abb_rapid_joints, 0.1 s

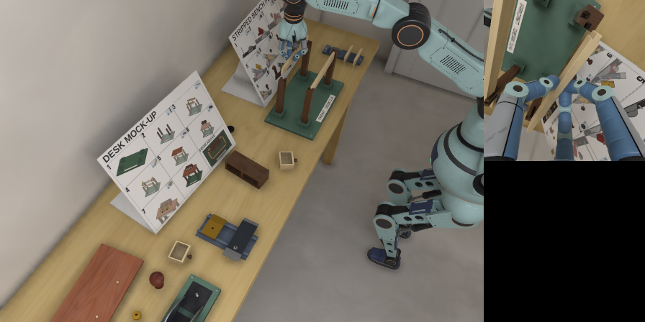R joints -13 44 33 -4 95 12, 613 125 216, -2 -4 -100, 100 0 -2, 6, tips 0 -16 147, 5 5 145, -8 5 145. Torso joints 226. Base. Camera 224 1213 1167, 28 -53 -80, -88 -47 1
MoveAbsJ [-12.6,44.3,32.8,-4.0,95.0,12.4], vmax, fine, tool0;
g_MoveTo 5.6;
Set_thumb [0.0,-16.0,146.9];
Set_index [4.7,5.3,145.4];
Set_middle [-7.6,5.5,144.6];
Set_torso [226.3];
Set_base [0.0,0.0,0.0];

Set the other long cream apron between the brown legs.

MoveAbsJ [-13.1,45.4,31.0,-5.1,97.2,12.2], vmax, fine, tool0;
g_MoveTo 0.0;
Set_thumb [0.0,-6.7,142.7];
Set_index [-2.9,-1.8,139.7];
Set_middle [-0.9,0.7,140.8];
Set_base [0.1,0.1,0.0];
